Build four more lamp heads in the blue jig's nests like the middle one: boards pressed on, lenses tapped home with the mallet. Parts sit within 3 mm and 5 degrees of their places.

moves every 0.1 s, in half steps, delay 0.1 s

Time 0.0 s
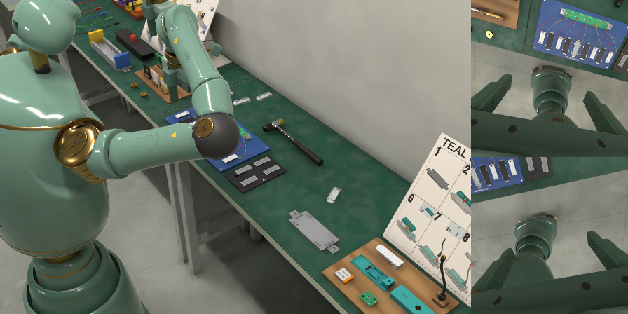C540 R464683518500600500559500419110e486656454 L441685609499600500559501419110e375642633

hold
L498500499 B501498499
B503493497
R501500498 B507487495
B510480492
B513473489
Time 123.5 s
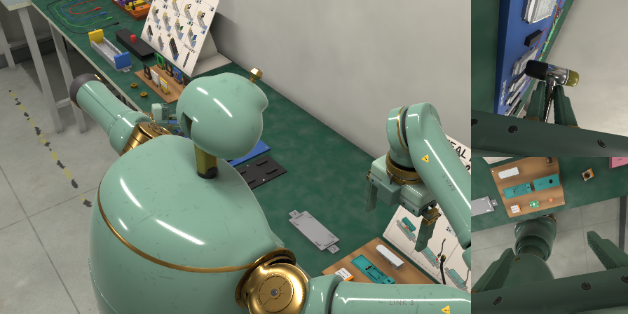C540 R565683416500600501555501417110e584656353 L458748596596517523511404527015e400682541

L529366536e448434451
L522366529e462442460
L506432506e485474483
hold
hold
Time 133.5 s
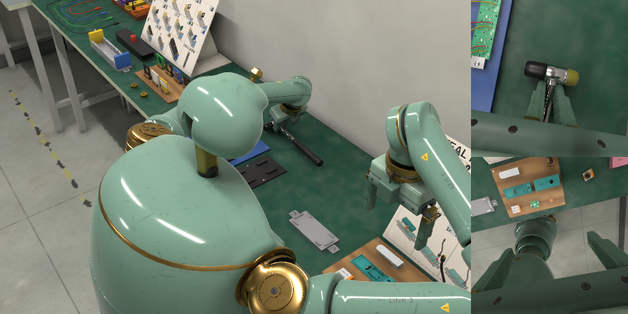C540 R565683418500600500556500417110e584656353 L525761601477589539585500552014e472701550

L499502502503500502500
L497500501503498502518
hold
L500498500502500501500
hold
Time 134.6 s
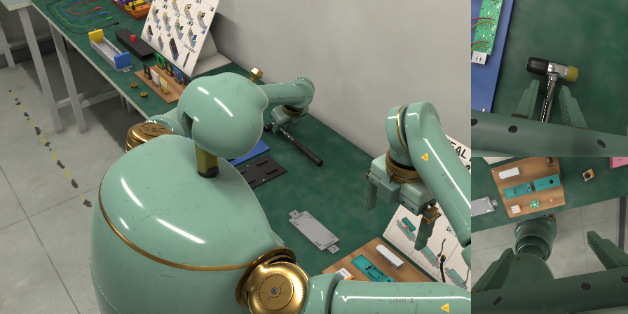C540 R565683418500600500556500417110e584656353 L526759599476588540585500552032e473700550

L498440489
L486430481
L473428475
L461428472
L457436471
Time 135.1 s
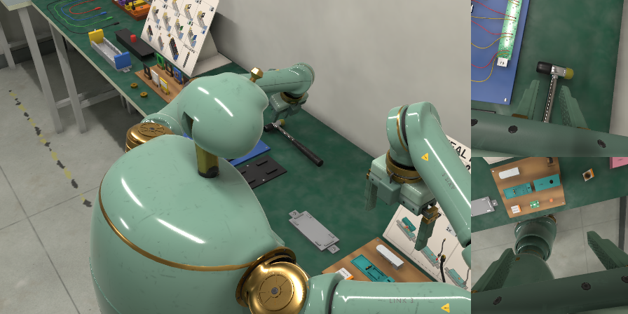C540 R565683418500600500556500417110e584656353 L523743594476588541585499552032e464693554

L465452477
L478470486
L490486493
hold
hold
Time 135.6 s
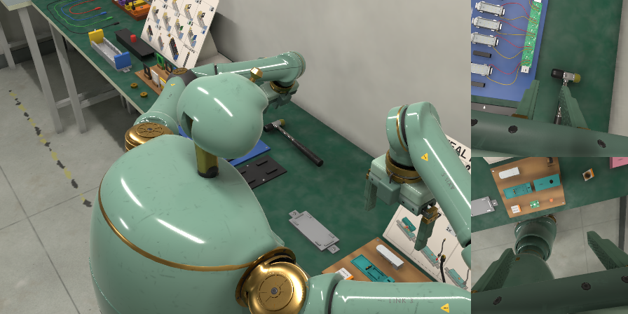C540 R565683418500600500556500417110e584656353 L516734590476588540585499552032e459689555

hold
hold
hold
L499502502
hold
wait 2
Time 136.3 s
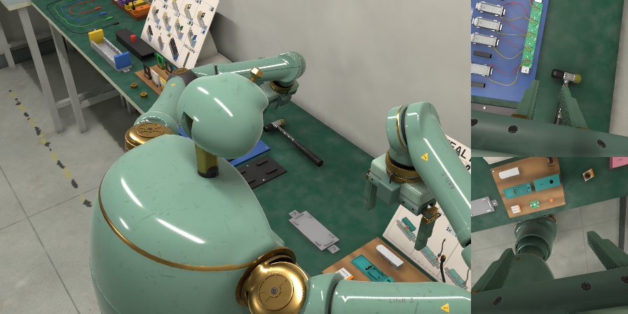C540 R565683418500600500556500417110e584656353 L516734591475588540585500553032e459689555

hold
hold
hold
hold
hold
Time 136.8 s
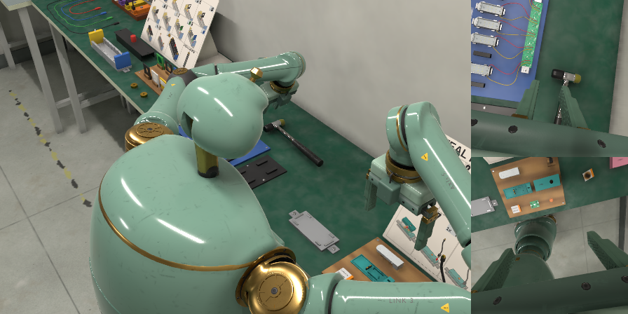C540 R565683418500600500556500417110e584656353 L516734591476588540585500553032e459689555

hold
hold
hold
hold
hold
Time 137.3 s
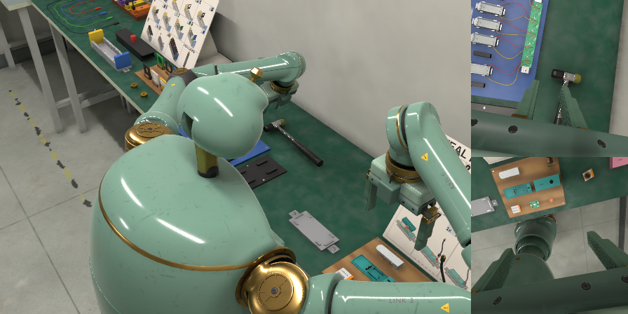C540 R565683418500600500556500417110e584656353 L516734591476588540585500553032e459689555

done
